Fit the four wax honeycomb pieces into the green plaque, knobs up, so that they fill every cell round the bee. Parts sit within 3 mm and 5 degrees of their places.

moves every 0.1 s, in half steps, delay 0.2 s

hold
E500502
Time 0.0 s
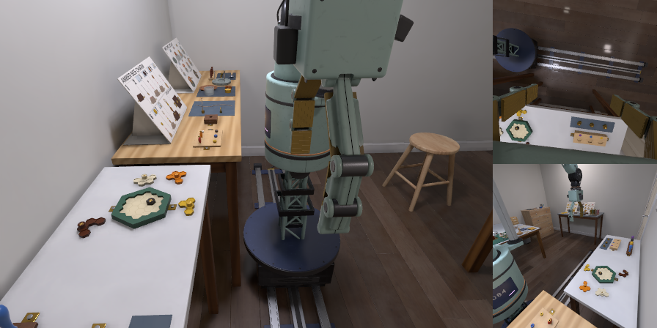C530 R524556334500600500504500400176e534391420

E500506
E500508
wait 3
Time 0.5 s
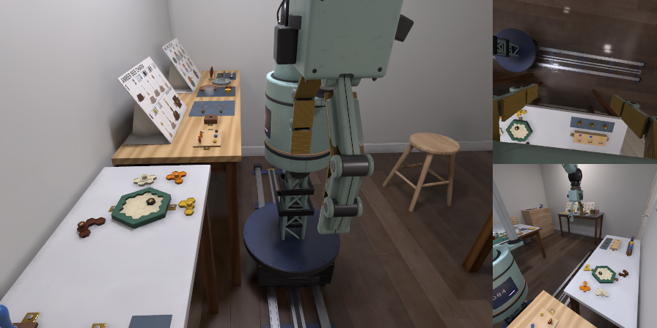C530 R524555334500600500504500400176e534391420

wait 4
B500498502
B500490508
B500479518
B499466528
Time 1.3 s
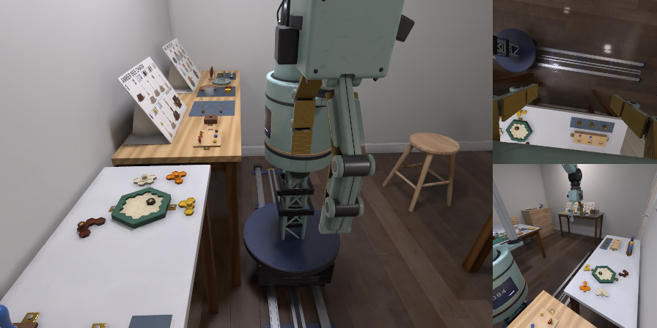C530 R524556334500600500504500400176e535391420

B498456537
B497448543
B495442548
B492439551
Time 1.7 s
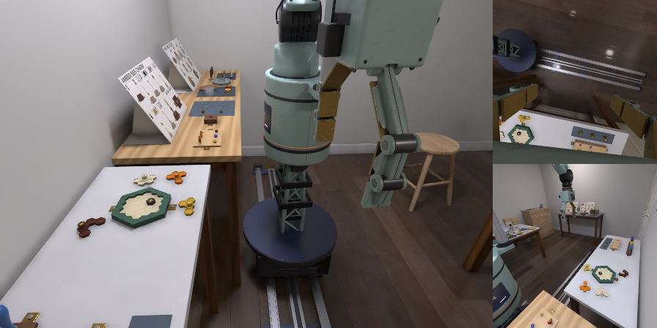C530 R541556348500600501514501401176e542391432

B490438553
B488441551
B486446547
B486452542
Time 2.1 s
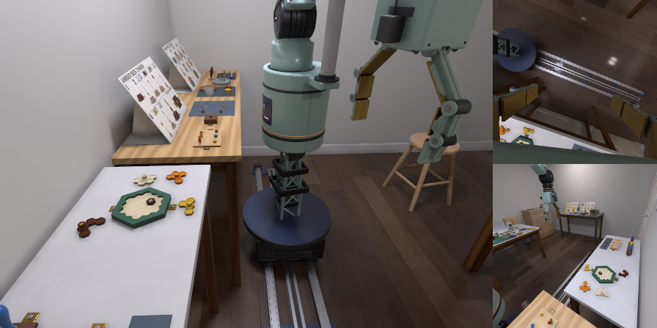C530 R570556375499600500529500404176e557391457

B487461535
B489471527
B493482517
hold
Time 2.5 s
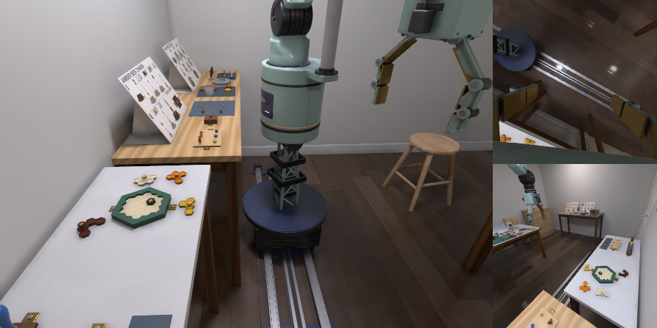C530 R592555399499600499540500408176e570391481

hold
hold
hold
hold
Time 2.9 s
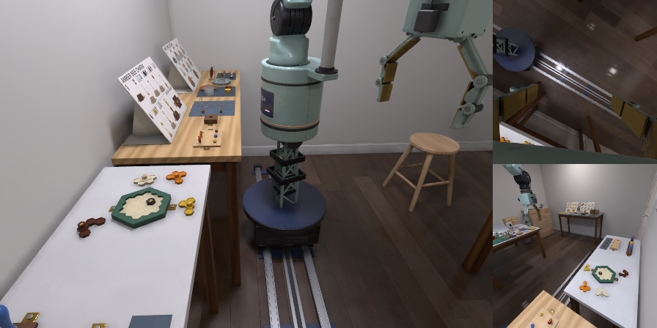C530 R595556402500600500542500409176e572390487

hold
R486502487497494501460
R469504471495488502460
R444512453494478504460
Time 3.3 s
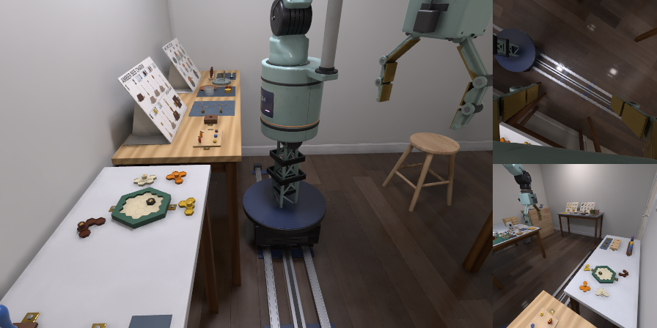C530 R595555402500600500542500409176e572391486

R421520441492470507460
R405530438493466510460
R396538443496462514460
R390544453500462515460
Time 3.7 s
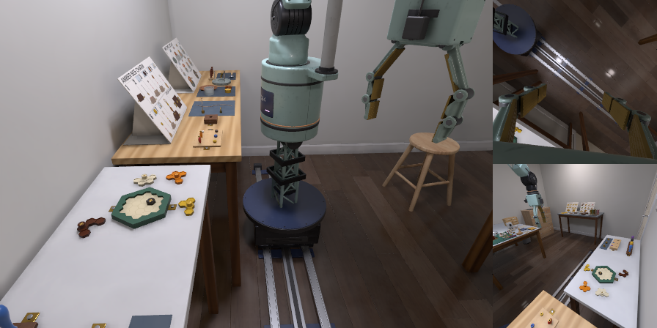C530 R581559391497600495558498419137e568393482

R387550463502462514460
R384552475504464515463
R384556485508464517500
R385558497512464516500
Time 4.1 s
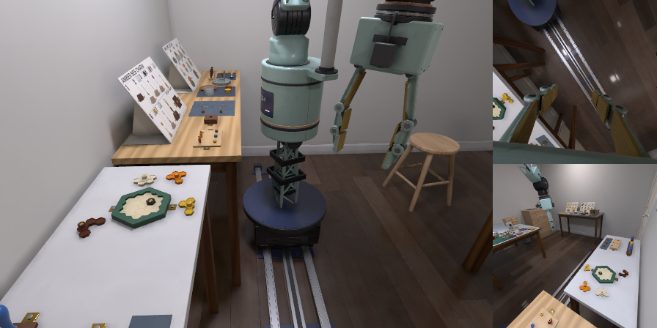C530 R558568382490599496579505439085e559401471

R386556506515466515500
R386552515518466514500
R385544523522468514500
R382524533527468514500
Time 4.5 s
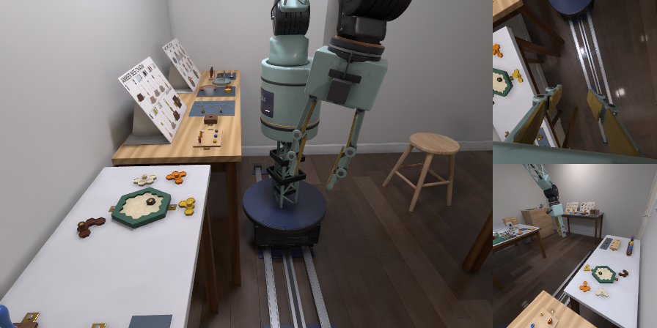C530 R533580381482598503591518463070e549411462

R379506545529468513500
R380496554532468512500
R384498558534470511500
R388500564538472508500
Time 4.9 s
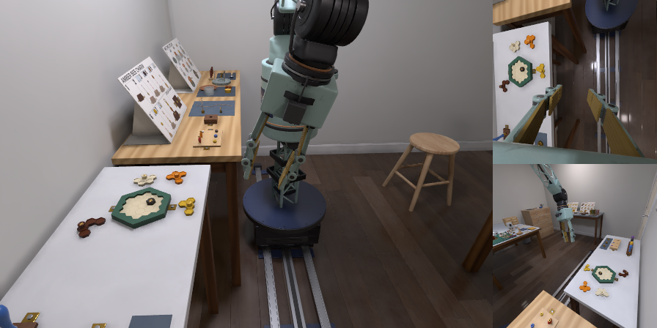C530 R508584389474595516595528491070e538418456

R391496572539474506500
R393498577541476505500
R399498580543478506500
R402498583546480505500
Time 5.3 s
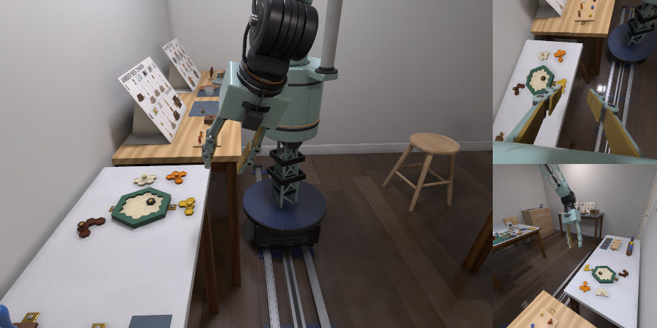C530 R484584402466588534594529518070e527422454

R406504587547480503500
R416532581543484502500
R428564573541488501500
R438584566539488500500
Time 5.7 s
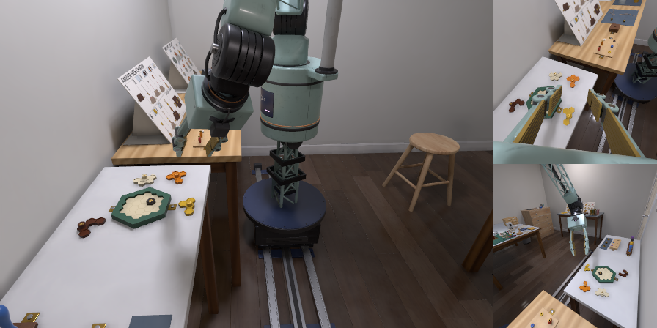C530 R463585420460575553590519540070e516430450

R445588565538488499500
R455578557530490500500
R465562544522494501500
R479538528514496502500
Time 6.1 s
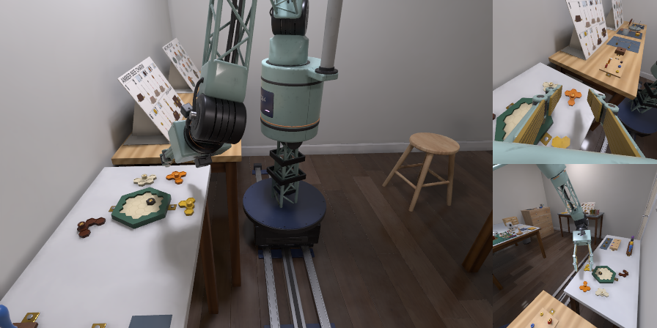C530 R451599432458562567587506549070e505451441

R489520515508496501500
hold
R499500502500498500500
hold
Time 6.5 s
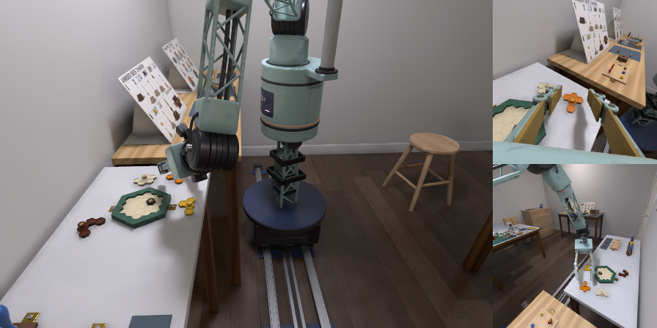C530 R446609439456553573585500552070e501464437

hold
hold
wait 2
R496510505500500500460
R491520511500500500460
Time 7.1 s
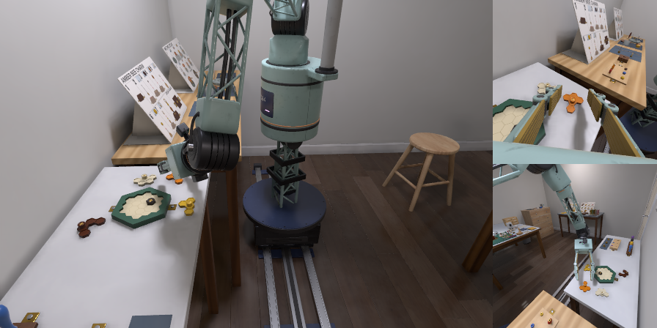C530 R446609439456553572585500552070e501463437

R489528515500500500460
R491530511
R495524506500500500469
R499516502
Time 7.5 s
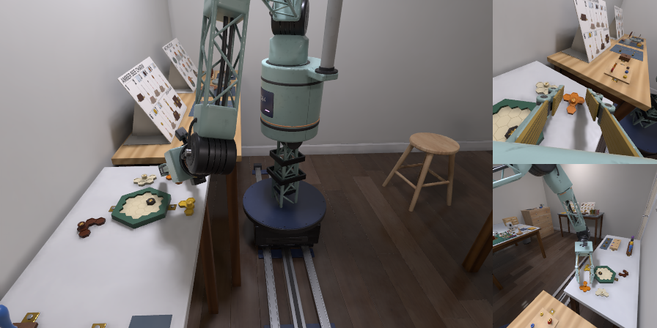C530 R444613441456553573585500552052e499466436

hold
hold
R500500500498500499472
hold
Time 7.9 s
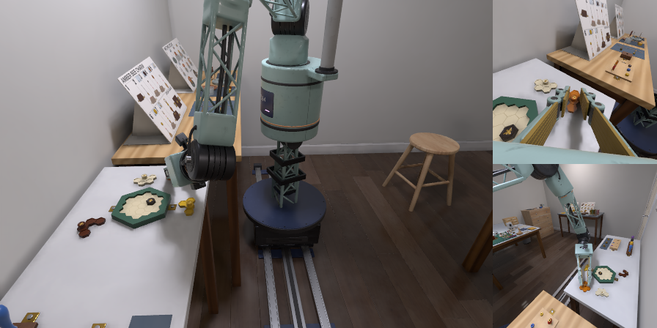C530 R444616442456552573585500552028e499469436

hold
hold
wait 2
R500482500500498500500
R497462497500494500500
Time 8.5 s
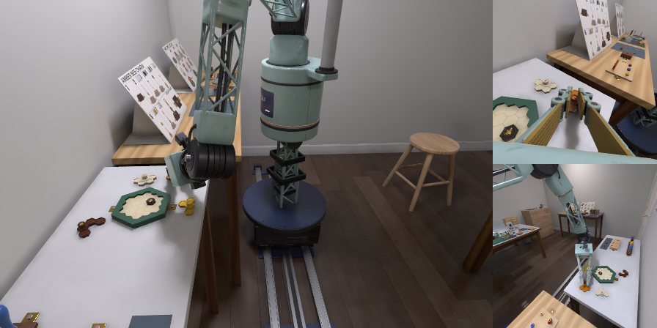C530 R444616442456553572585500552015e499469436

R488448477500470500500
R478450457500446500500
R476464446501432503500
R474486445498428504500
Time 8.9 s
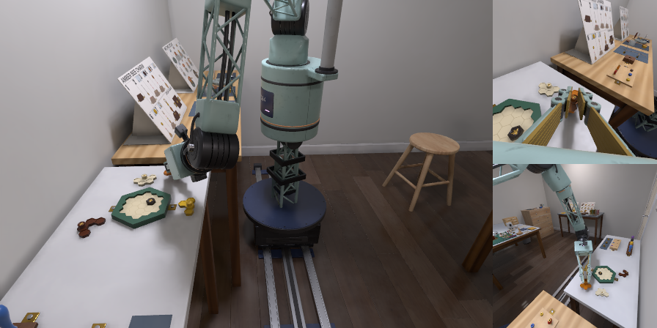C530 R442610440450554568580499560015e501461438

R475500447499430502500
R477500453500436500500
R478500455498440499500
R479500458498444499500
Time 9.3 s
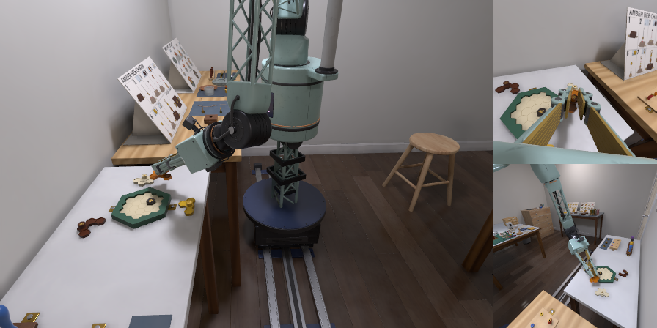C530 R437605429423552537543500590015e511451439

R479502460498446499500
R479502460498446499500
R478500462498446499500
R478502462498446499500
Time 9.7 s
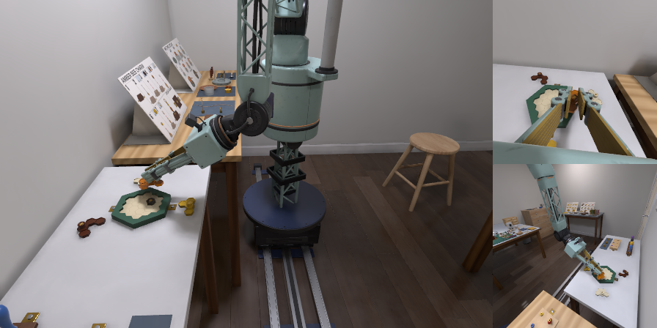C530 R432605420415553503504499600015e510446442

R476504461499448497500
R476506461499448497500
R478514466498450499500
R481526469496452498500
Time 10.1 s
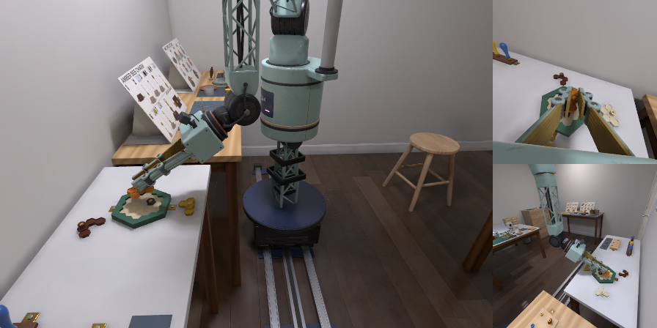C530 R427605411420553473467499594015e499443447

R486530478496466498500
R493524490
R501512498498494499500
hold
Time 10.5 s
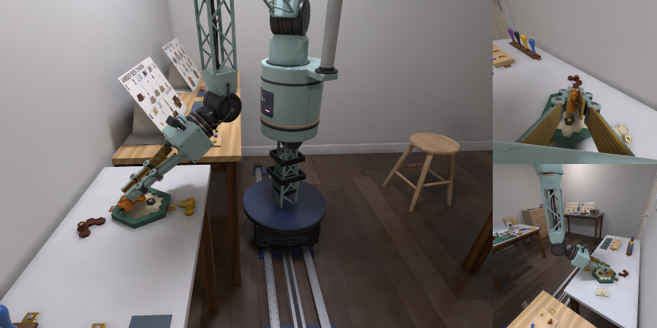C530 R423609405431553450441499581015e484447451

R500502500
R500502500
hold
hold
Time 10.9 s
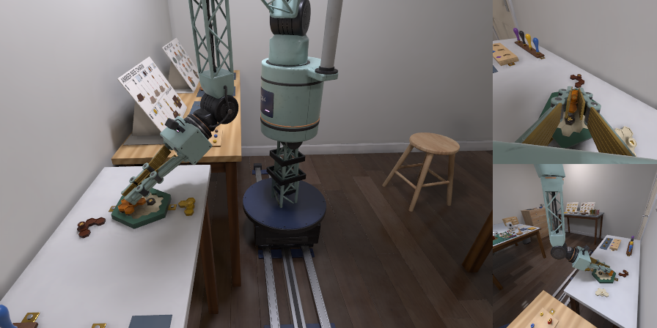C530 R423611404433553448439500579015e481448451

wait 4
R501500503
R501502503
hold
R500504500
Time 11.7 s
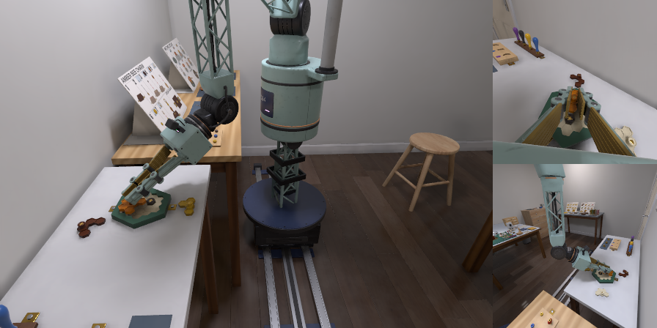C530 R423611405433553448439500579015e481448451

R502508501
R500510500
R498510499
R500508500
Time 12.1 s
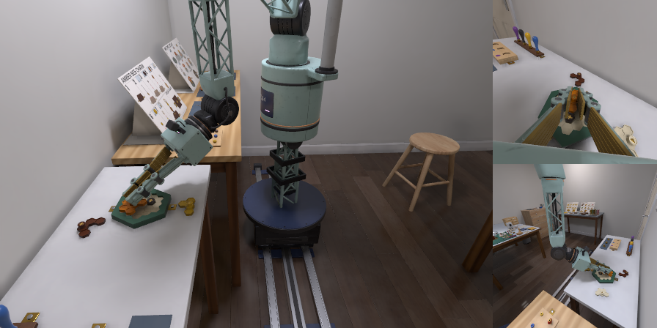C530 R423612405433553448439500579015e481449451

hold
hold
hold
R500502500501500498510
R500502500501500498509
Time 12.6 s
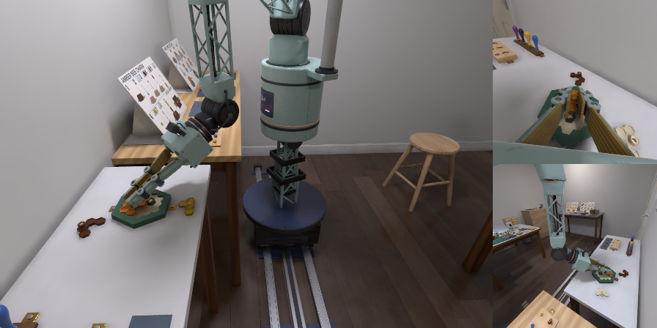C530 R423614405432552448439500579015e481451450

hold
hold
hold
hold
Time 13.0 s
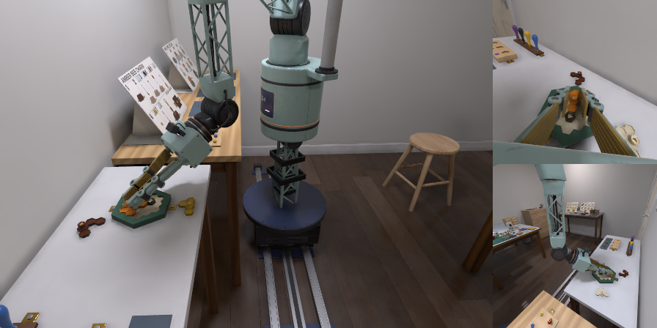C530 R423614405433553448439500579025e481451450

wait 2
R498482499
R493466497500500500540
R468460479499502502540
R439468460499506502540
